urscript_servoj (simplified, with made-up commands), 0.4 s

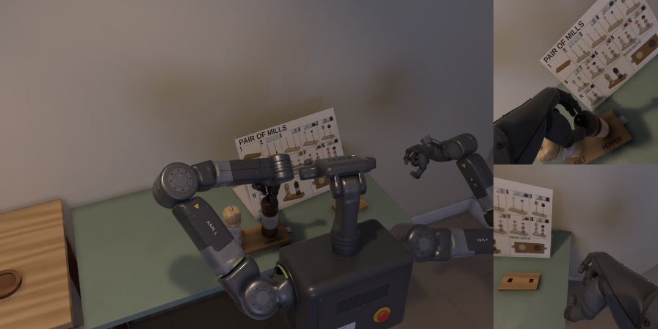R joints 146 110 -105 115 -89 82 -146, 370 -471 175, 12 38 -92, 95 -30 0, 29, tips 16 17 107, 16 77 107, 6 43 74, -10 40 66, -21 40 59. L joints 140 24 -105 121 87 -76 95, 418 27 193, 0 0 -100, -100 2 0, 29, tips 15 -24 124, 24 -69 125, 6 -69 125, -10 -40 66, -22 -39 59. Torso joints 199. Base. Camera -531 452 1164, 73 -27 -63, -36 -93 -2
right: servoj([2.5477, 1.9118, -1.8332, 2.0146, -1.5565, 1.4231, -2.5545])
right: rq_move(179)
right: set_thumb([0.016, 0.017, 0.107])
right: set_index([0.016, 0.077, 0.107])
right: set_middle([0.006, 0.043, 0.074])
right: set_ring([-0.010, 0.040, 0.066])
right: set_little([-0.021, 0.040, 0.059])
left: servoj([2.4379, 0.4243, -1.8302, 2.1109, 1.5180, -1.3260, 1.6638])
left: rq_move(178)
left: set_thumb([0.015, -0.024, 0.124])
left: set_index([0.024, -0.069, 0.125])
left: set_middle([0.006, -0.069, 0.125])
left: set_ring([-0.010, -0.040, 0.066])
left: set_little([-0.022, -0.039, 0.059])
set_torso([0.199])
set_base([0.000, 0.000, 0.0000])

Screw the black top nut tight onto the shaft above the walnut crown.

right: set_thumb([0.016, 0.016, 0.107])
right: set_middle([0.006, 0.043, 0.073])
left: servoj([2.4318, 0.4310, -1.8277, 2.1131, 1.5115, -1.3143, 1.6394])
left: rq_move(208)
left: set_thumb([0.015, -0.030, 0.124])
left: set_index([0.024, -0.062, 0.125])
left: set_middle([0.006, -0.060, 0.125])
left: set_little([-0.021, -0.040, 0.059])
